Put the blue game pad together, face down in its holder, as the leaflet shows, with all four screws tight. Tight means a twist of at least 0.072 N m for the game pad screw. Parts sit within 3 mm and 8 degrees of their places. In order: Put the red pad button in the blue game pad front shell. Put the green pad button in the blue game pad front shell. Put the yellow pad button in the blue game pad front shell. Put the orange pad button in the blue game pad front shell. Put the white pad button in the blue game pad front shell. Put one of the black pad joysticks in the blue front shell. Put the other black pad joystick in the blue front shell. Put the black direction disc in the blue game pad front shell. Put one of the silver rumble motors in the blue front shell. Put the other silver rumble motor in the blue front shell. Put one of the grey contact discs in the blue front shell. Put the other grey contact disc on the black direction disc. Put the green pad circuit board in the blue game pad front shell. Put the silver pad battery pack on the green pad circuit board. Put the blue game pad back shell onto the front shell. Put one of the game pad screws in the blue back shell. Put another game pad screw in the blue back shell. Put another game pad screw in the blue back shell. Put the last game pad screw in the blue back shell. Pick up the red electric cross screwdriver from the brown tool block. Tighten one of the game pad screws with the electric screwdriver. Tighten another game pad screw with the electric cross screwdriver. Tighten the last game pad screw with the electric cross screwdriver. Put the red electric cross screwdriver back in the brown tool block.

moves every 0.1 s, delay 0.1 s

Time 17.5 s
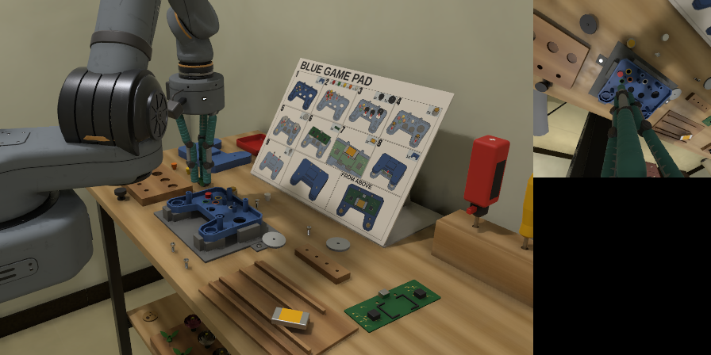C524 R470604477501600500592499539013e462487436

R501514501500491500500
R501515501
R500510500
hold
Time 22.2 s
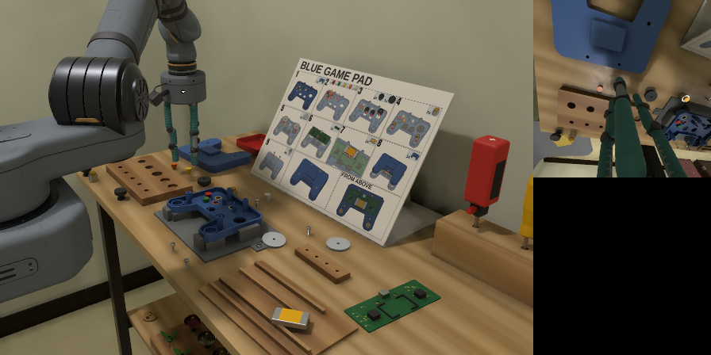C524 R455614527500600500599500512044e451511475

R499515501
R499513501
R500508500500501500500
R500503500500501500485
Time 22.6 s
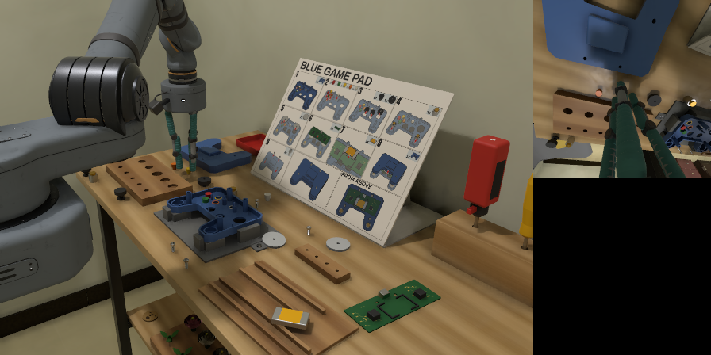C524 R455619527500600500599500512024e451514477

hold
R500500500500499500500
hold
hold
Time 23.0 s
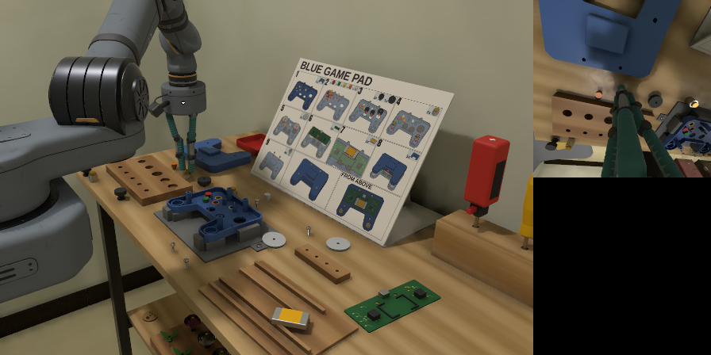C524 R455620527500600500599500511013e451514477

R500488500
R501475498500501500500
R505465489500505500500
R511462477499509500500
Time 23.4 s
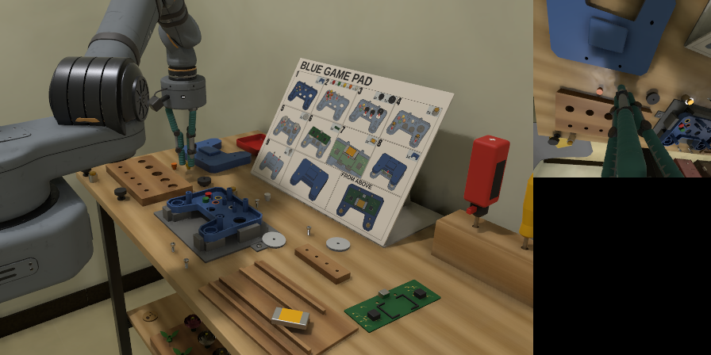C524 R455615527500600500599500511012e451511476

R517470464499511501500e515473465
R522483454499511501500
R524493450499511500500
R524498449499512500500
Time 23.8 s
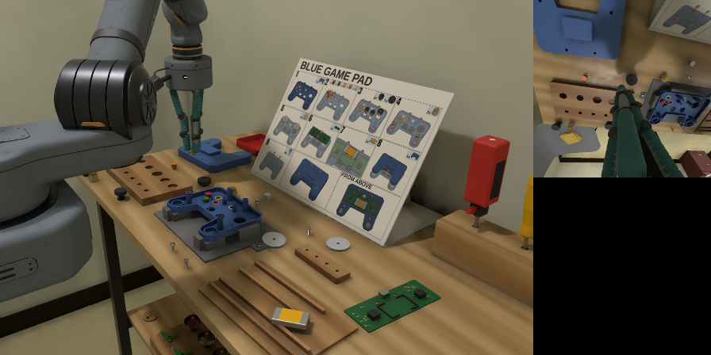C524 R462603514500600501600500496012e456499462

R524501449498512500500
R524503450498511500500
R521509455499511500500
R517515464499510500500
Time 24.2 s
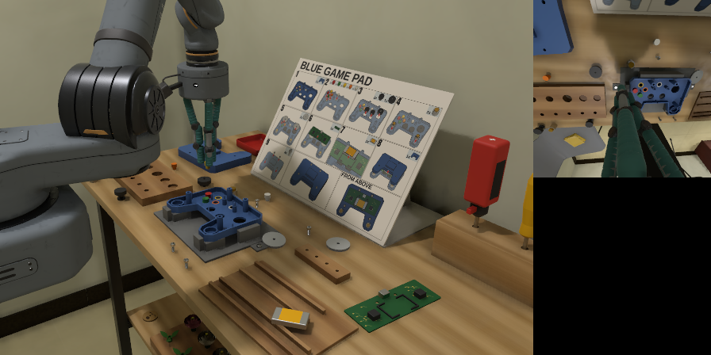C524 R472602492500600500598500479012e463491446

R510519479499506500500
R504519494
R500512500
hold
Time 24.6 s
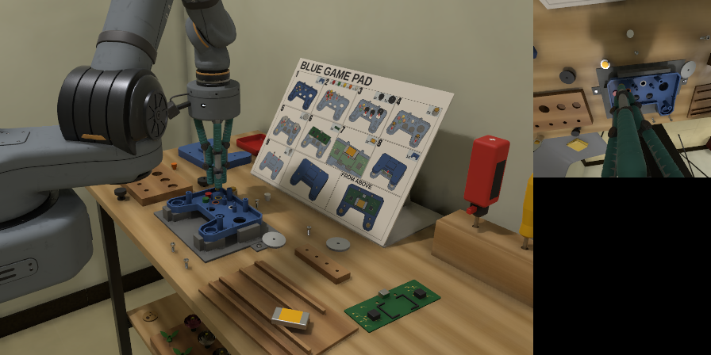C524 R477610482500600499595500470012e466492443

hold
hold
hold
hold
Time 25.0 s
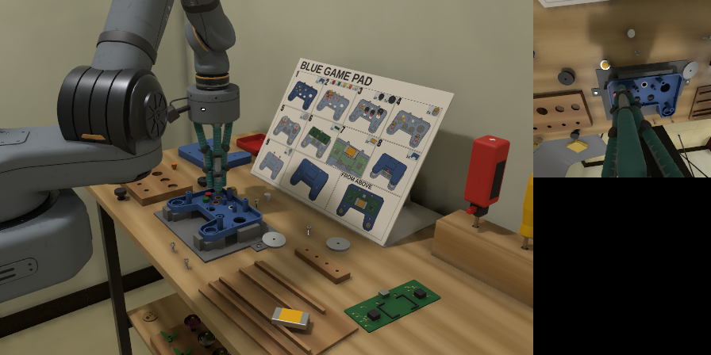C524 R477610482500600499596499470012e466493443

hold
R501504500500501500500
R501508500
R501508501
R500505501
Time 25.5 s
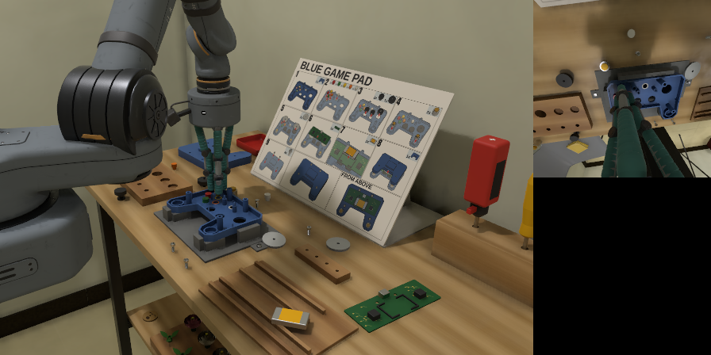C524 R477613482500600499595499470012e467494444

R500503500
R500503499
hold
R500501500
